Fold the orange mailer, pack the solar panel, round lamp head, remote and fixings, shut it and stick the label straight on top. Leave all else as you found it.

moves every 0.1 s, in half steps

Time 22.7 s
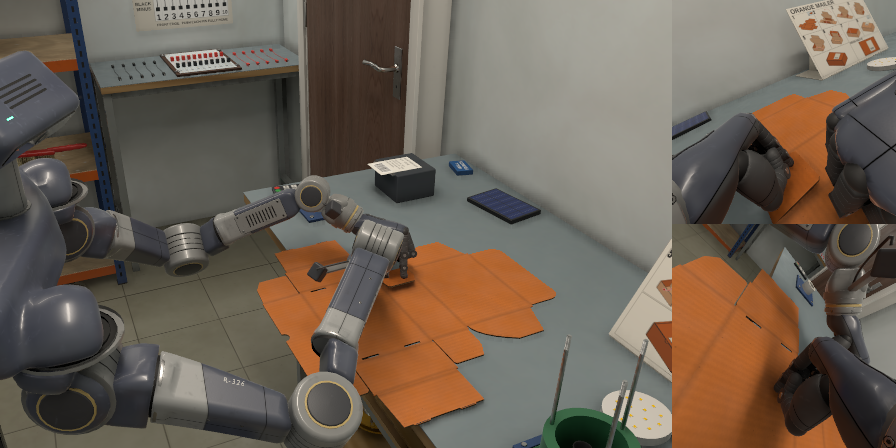C527 R514678509518597515474490596000t521544580i518545623m506543574r490540566l478539560e494654406 L531676528534587464406531485000t521456580i517453624m506457574r490460566l478462560e419674546

Ri500499500 L498492514491500502500
Ri500500501 L492468545469504506500i499497501
R502524492i500499500 L492460568457504505500i499497501
Ri501496498 L496476574458502501500
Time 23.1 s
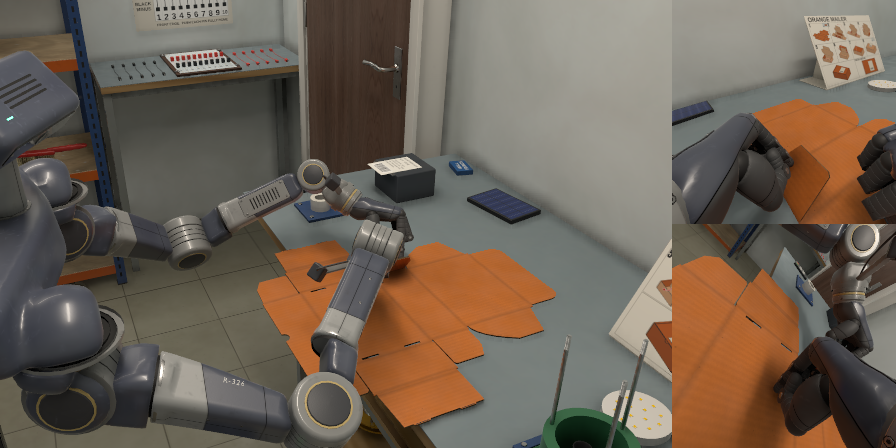C527 R514678509518597515475490596000t521544580i518544623m506543574r490540566l478539560e494654406 L530670538531577444405524481000t521456580i517452625m506457574r490460566l478462560e420671548

L509498565468492495500i500499500
Ri501495498 L528512549480478488500i500501500e499508496
L531528517487474486500
Ri501495498 L518542480489478487500i500499500
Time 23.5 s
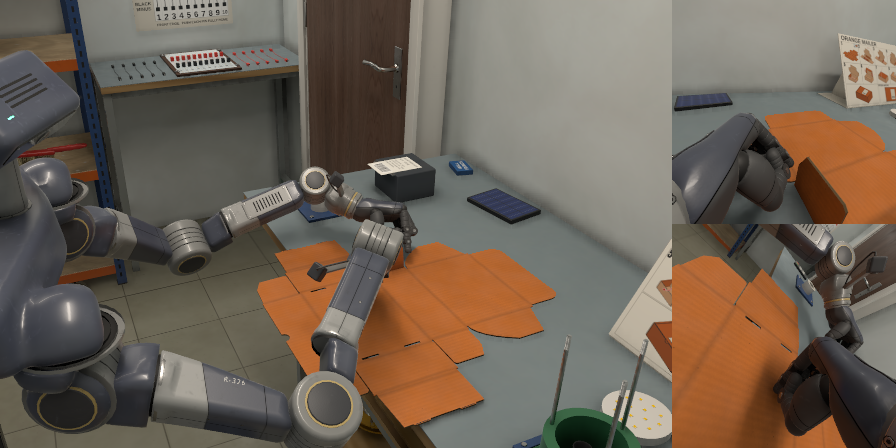C527 R514678509518597515475490596000t521544580i518543623m506543574r490540566l478539560e494654406 L535673545545565438411528464000t521456580i517453624m506457574r490460566l478462560e420673547

L507538467492488492500
Ri500496498 L501518480497496495500
L500502494499498498500i500501500
hold
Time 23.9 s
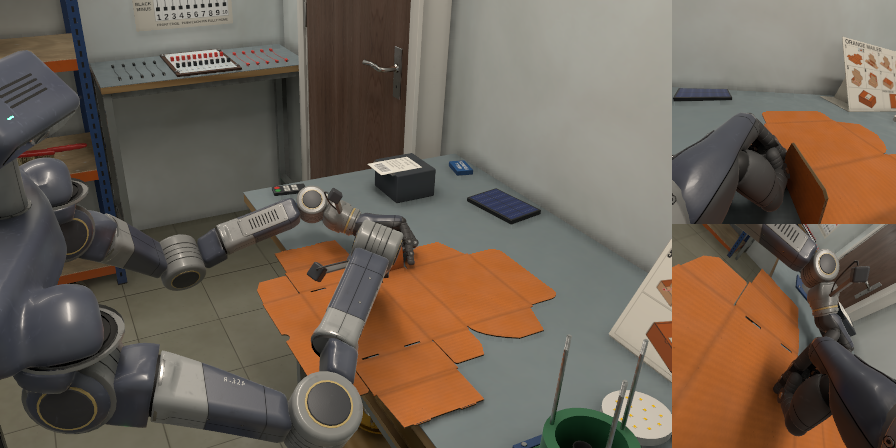C527 R514678509518597515475490596000t521544580i518543623m506543574r490540566l478539560e494654406 L536677542550561438413529459000t521456580i517453624m506457574r490460566l478462560e417679543

Li500501500
L495500495i500499500
L487500488
L483494487498502499500
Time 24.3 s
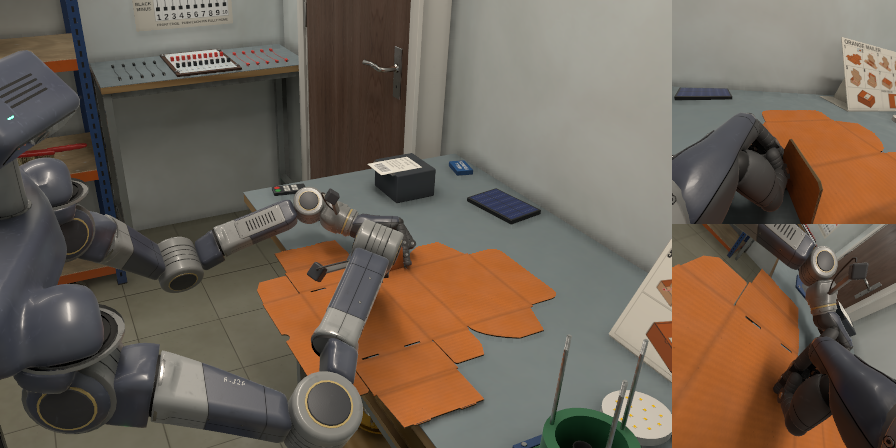C527 R514678509518597515475489596000t521544580i518543623m506543574r490540566l478539560e494654406 L534677541550561438414529459000t521456580i517452624m506457574r490460566l478462560e416681543

L484484489494504498500
L483478487492504498500i500499500
L481474486492506498500
L479474486490506497500i500502499
